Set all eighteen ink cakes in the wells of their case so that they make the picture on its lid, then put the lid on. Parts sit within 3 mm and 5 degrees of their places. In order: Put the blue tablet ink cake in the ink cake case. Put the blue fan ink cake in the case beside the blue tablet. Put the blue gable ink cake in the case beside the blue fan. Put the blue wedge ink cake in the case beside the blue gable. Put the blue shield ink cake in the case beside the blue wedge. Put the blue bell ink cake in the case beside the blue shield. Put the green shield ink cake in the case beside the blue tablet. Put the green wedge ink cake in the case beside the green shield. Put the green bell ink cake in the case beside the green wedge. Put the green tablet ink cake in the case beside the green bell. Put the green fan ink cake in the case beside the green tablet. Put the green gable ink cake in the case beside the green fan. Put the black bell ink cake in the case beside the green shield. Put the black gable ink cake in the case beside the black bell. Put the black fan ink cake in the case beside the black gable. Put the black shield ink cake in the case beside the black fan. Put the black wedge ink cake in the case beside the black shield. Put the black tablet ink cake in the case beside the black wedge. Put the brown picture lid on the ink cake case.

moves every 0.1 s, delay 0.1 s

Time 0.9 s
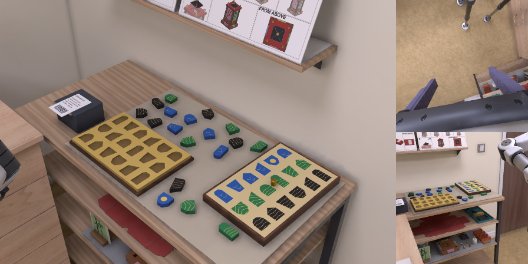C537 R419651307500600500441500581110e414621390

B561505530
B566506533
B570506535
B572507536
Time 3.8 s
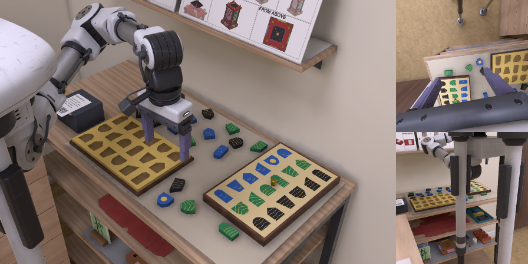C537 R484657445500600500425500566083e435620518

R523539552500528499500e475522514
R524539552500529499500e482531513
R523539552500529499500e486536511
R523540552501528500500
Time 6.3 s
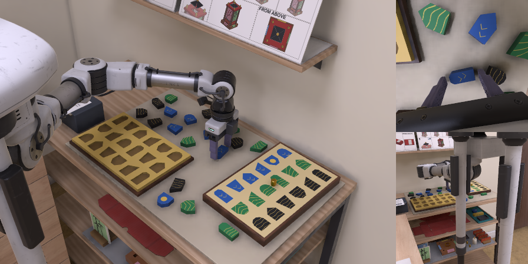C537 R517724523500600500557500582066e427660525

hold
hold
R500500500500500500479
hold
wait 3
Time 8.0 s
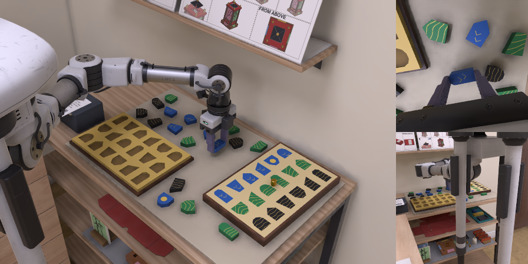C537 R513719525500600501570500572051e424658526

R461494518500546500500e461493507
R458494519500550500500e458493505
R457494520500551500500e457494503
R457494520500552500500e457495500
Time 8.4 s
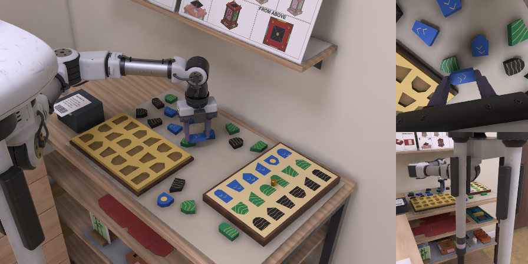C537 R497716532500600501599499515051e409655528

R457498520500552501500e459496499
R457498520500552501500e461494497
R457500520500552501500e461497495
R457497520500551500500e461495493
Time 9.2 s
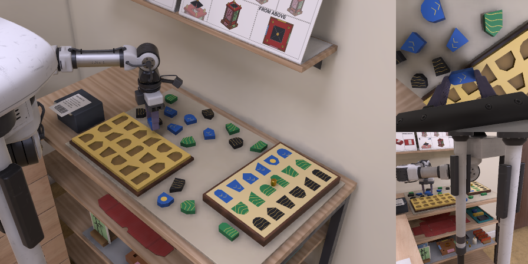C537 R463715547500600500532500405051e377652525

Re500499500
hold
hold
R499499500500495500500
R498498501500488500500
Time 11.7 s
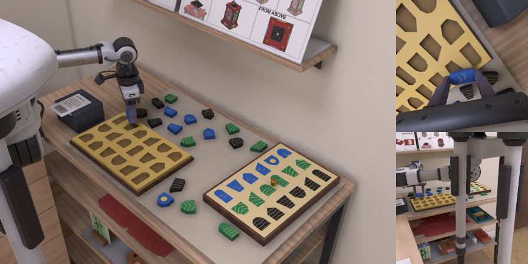C537 R446714555500600501460499592051e363655519

R491501504500448500500e495504497
R491501504500448500500e495504497
R491501504500447500500e495504497
R491501504500447500500e495504497
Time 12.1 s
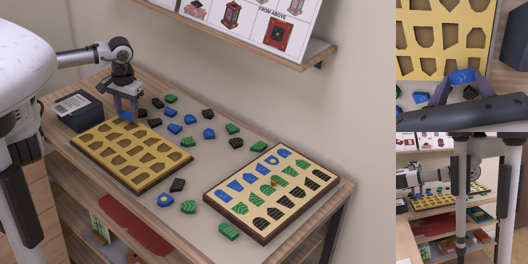C537 R442714556500600501409499541051e361657518

R491501504500448500500e495503497
R491501504500449500500e496506497
R492501504500453500500e494505496
R493501504500459499500e496504497
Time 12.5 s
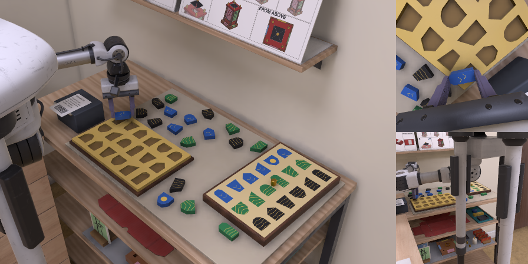C537 R438715558499600500405499468051e359658516

R495501503500471500500
R497501501500481500500
R499501500500491500500
hold
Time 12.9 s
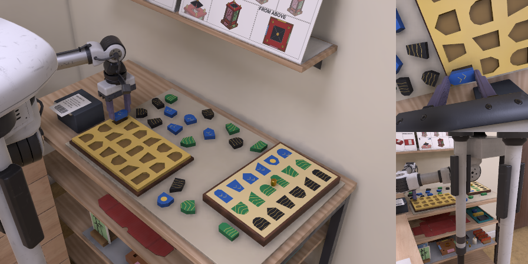C537 R436715559499600500428500430051e358660515

hold
R500501500
R500503500500500500500
R499505501
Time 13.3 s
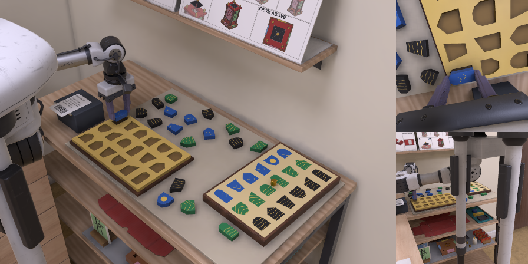C537 R436716559500600500430500428051e358660515

R499505501
R500505500
R501506500
R501506500
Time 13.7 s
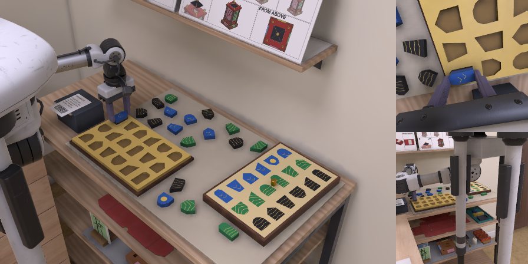C537 R436718559499600500430500428051e358661515

R500506500
R500505500
R500504500
hold
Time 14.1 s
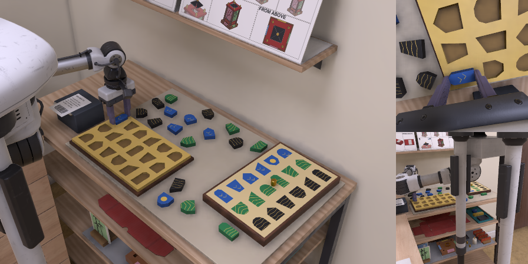C537 R436720559500600500430500428051e358663515

hold
R500501500500499500515
R500501500500499500507
hold
hold
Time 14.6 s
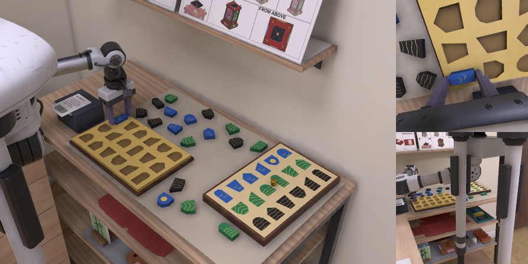C537 R436720559500600500431500428064e358663515

hold
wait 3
R500492500
R501486499500501500500
R505487499500505500500
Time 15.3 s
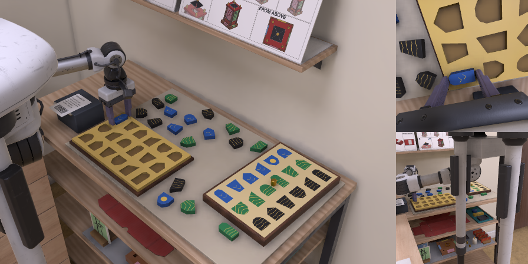C537 R436719559500600500431500428058e358663515

R512493498500511500500e508492506
R523497496500522500500e516493510
R535498494500532500500e526495514
R545499493500541500500e535494517
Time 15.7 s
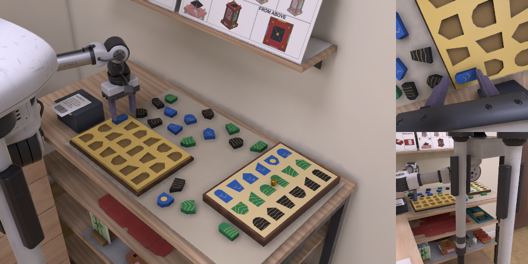C537 R441716559500600500420500440058e361660517

R551500492500547500500
R553502491500550500500
R553503491500549500500e544499513
R548504492500544500500e541498510
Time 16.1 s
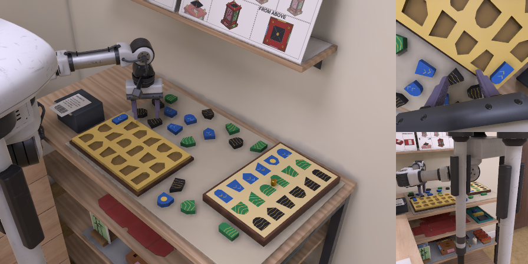C537 R461716555499600500400499500058e377658524

R542504493500538500500e536498507
R530505495500528500500e526499504
R519504497500518499500
R508503499500508499500
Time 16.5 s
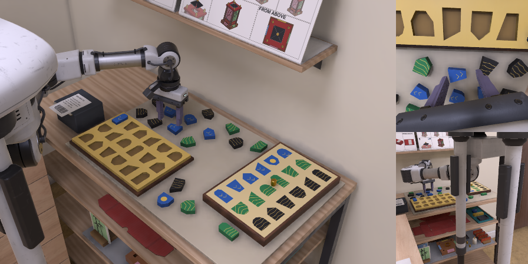C537 R478717553499600500414499552058e392658528

hold
R500500500501500500500
hold
hold
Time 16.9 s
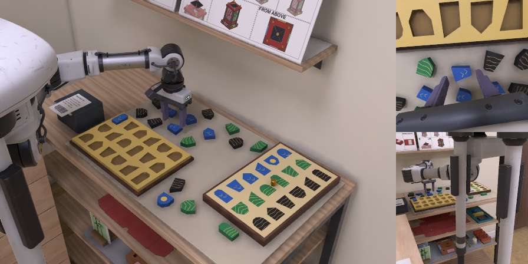C537 R480718553500600500418500558058e394658528

R500507500
R500514500499500500500
R500516500
R500512501
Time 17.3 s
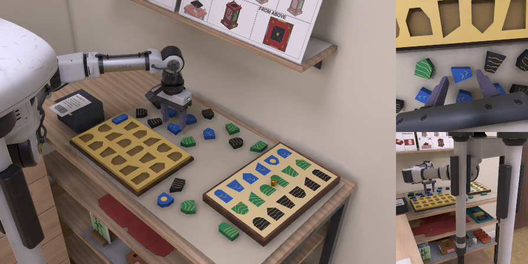C537 R480721552500600500418500558058e394659527

hold
R500502500
hold
hold
R500500500500500500477
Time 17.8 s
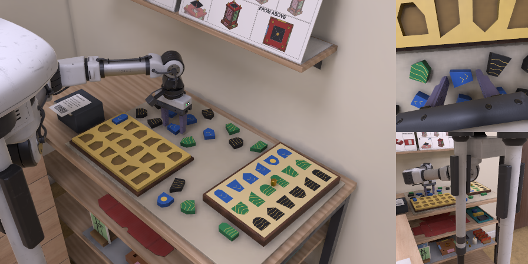C537 R480724553500600500418500558058e394661527

hold
hold
hold
hold
hold
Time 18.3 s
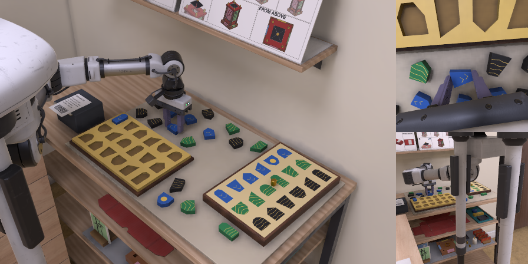C537 R480724553500600500418500558041e394661527

R500496500
R500488500500500500493
R497484500500497500504
R493486500500493500500e492492500
R486489499500484500500e485492499
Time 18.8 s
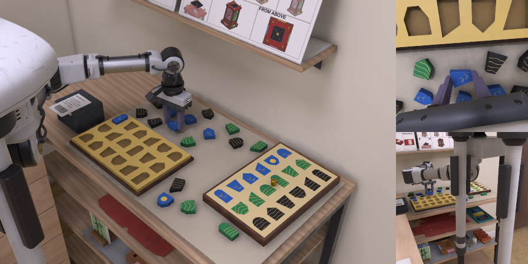C537 R480720553500600500418500557041e394660527

R477490499500473500500
R468491498500463501500
R462494498500456501500e464501492
R459496498500452500500e462501490
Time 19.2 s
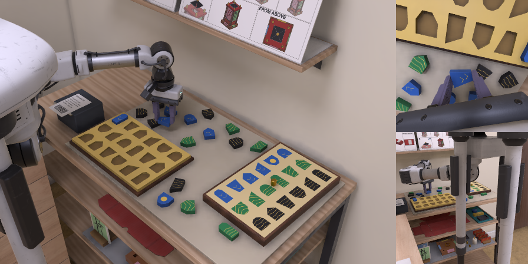C537 R471716552500600500403500525041e385658526

R458498498500450500500e462502488
R460499497499453500500e463505486
R464499497499458500500e470505487
R472500498500467500500e477504489
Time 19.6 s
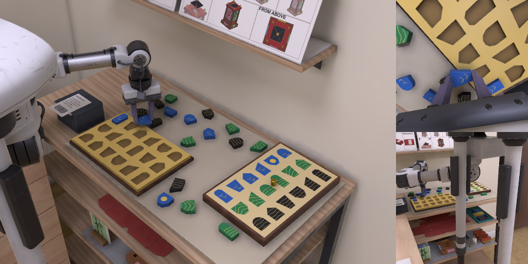C537 R454715551500600500409500458041e370659521

R481502499500477501500
R490503499500487501500
R496502500
hold
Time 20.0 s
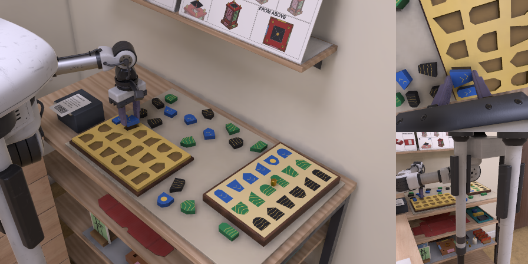C537 R446715550499600500430499429041e362661518

hold
hold
R500501500
R500503499
R500505499
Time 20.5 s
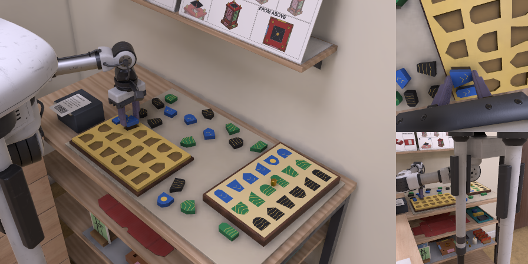C537 R445716550499600500430499428041e362661518

R500506500
R500506500
R500506500
R500506500
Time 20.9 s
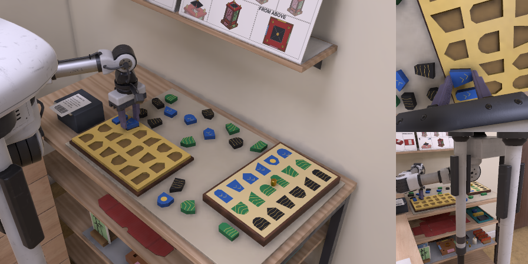C537 R445718550499600500430499428041e362662517

R500506500
R500504500
R500502500
hold
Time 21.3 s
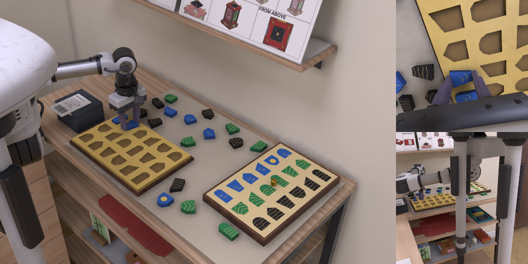C537 R445720550499600500430500428041e362663517

hold
R500501500500500500514
R500500500500500500507
hold
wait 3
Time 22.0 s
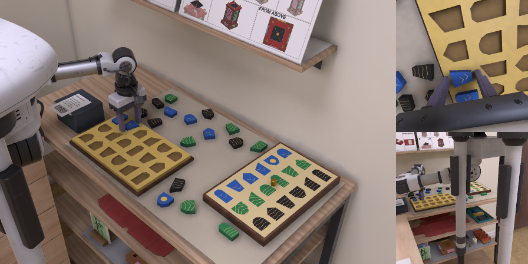C537 R445720550499600500430500428055e362663517

hold
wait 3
R500494500
R501488500
R506488499500502500500
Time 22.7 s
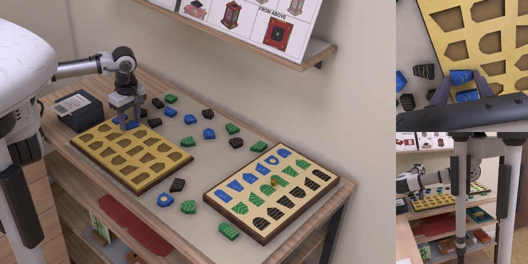C537 R445718550499600500430500428048e362663517

R514493499500504500500e512493507
R528497498500508500500e524494512
R540498497500512500500e534496515
R551499495500516500500e543499516
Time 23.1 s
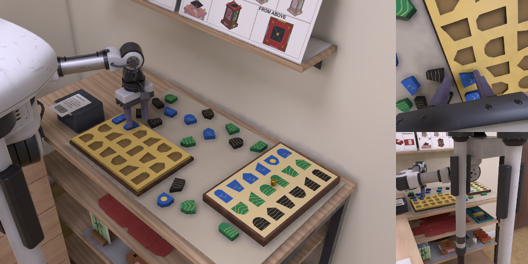C537 R454716549499600500425500434048e367660520

R557501495500518500500e552498516
R561502495500519499500e554499513
R561502495500519499500e556497510
R561502495500519499500e557497506
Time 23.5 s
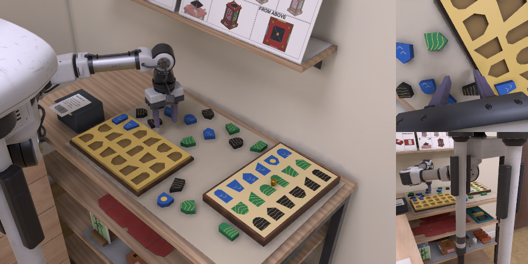C537 R477716548500600500410500455048e387660526

R560503495500518500500e558498502
R555503495500516500500e554497499
R547503495501514499500
R534503497501511499500
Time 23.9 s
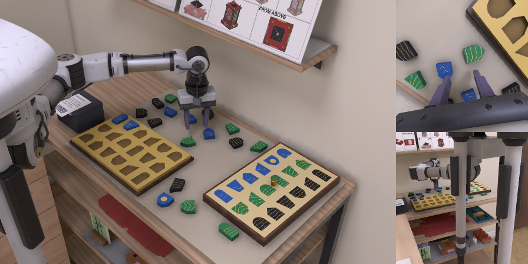C537 R501717546499600500402499479048e411658528

R521503499501507499500
R510502500
hold
R500500500500500500500
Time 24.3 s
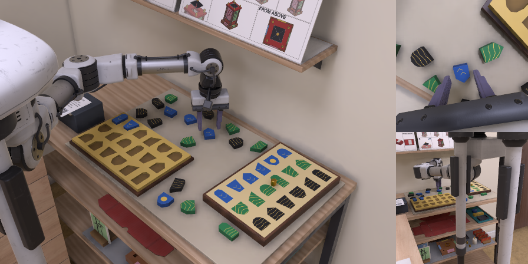C537 R509718545500600500401500487048e421659527

hold
R500501500
R500507500
R499514500
R499515500
R499512500
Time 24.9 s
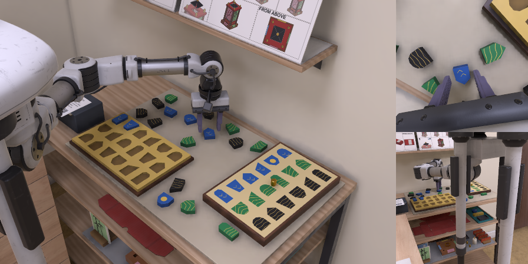C537 R509721545500600500401500487048e421660526

R500506500
hold
hold
R500500500
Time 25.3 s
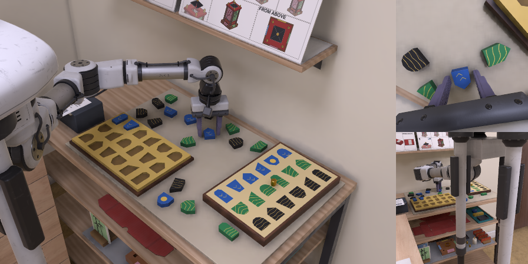C537 R508724545500600500401500487048e421662526

R500500500500500500479
hold
hold
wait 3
R500499500
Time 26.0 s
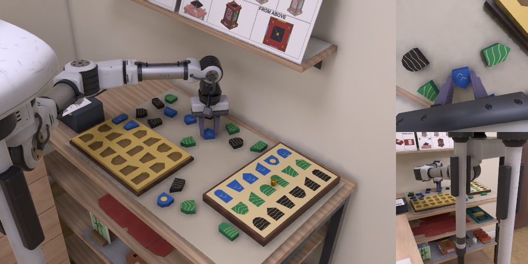C537 R508724545500600500401500487033e421662526

R500493500500500500493
R499486500500501500504
R493484500500503500500e492490502
R485488499500507500500e485490504
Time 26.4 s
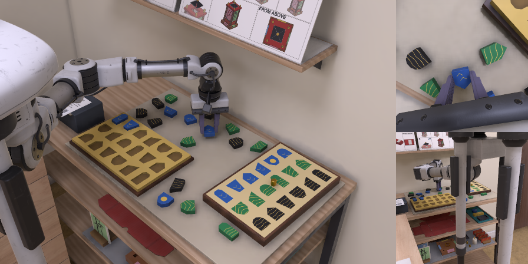C537 R508720545500600501401500488033e420661526

R471492497500514500500
R457494496499520500500
R445492496499526500500
R437493495500530500500e439495499
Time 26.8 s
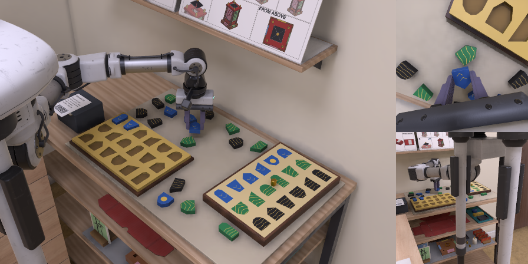C537 R495717544500600500401500510033e409659528

R434495495500531501500e435495494
R435497495499531501500e436497489
R440499494499529501500e442498486
R448500495500525501500e450497485
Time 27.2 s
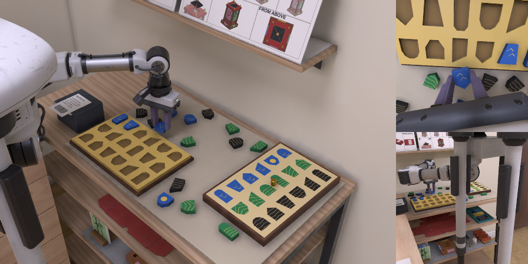C537 R468715542500600500414500551033e383657526

R463501497500518501500e466499488
R477502498499511500500e478500491
R490502499499505500500
R496501500
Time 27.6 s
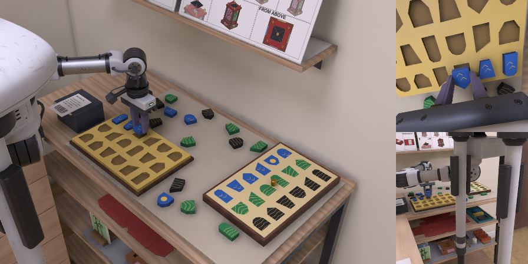C537 R454715540500600500428500569033e367657521

hold
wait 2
R500502500
R500504501
R500506501
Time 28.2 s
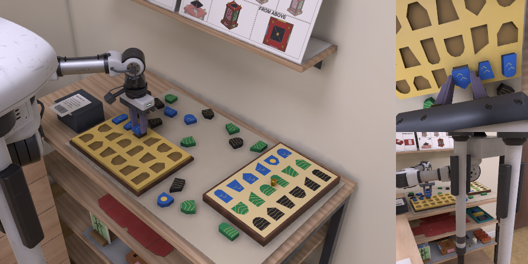C537 R454716540500600500428500570033e366657520

R501506500
R500506500
R500506500
R500505500
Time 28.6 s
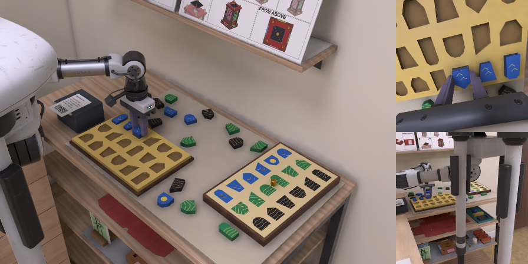C537 R454718540500600500428500570033e367658520

R500505500
hold
hold
hold
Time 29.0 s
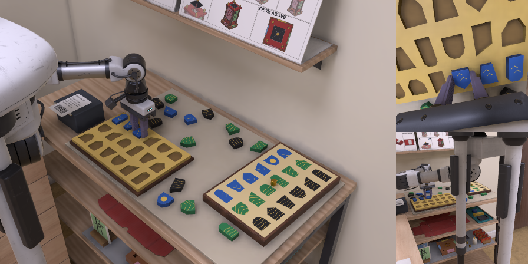C537 R454720540500600500428500570033e367659520

R500501500500500500514
R500500500500500500511
hold
hold
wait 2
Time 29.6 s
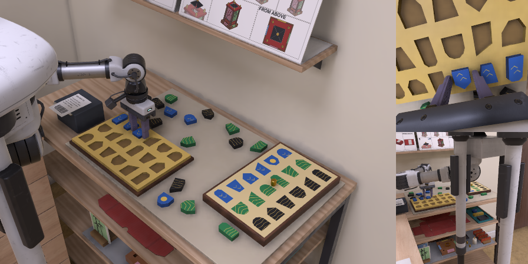C537 R454720540500600500428500570044e367659520

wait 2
R500494500
R500488501500501500500
R503488504501505500500
R506493509500511500500
